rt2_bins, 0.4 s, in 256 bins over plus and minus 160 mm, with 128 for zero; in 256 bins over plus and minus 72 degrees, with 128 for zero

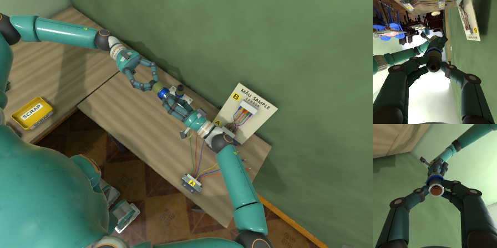R 501 -26 244, 0 100 8, -76 -6 65, 19, tips 0 -17 145, 12 19 146, -12 18 146. L 500 62 251, -1 -100 -8, 98 -2 20, 19, tips 0 17 144, 12 -19 146, -12 -19 146. Camera 235 -237 794, 38 18 -91, 65 -75 12

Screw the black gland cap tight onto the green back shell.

0 127 128 127 128 179 132 246 128 128 128 128 128 128 128 128 128 128 127 129 129 79 125 246 128 128 128 128 128 128 128 128 128
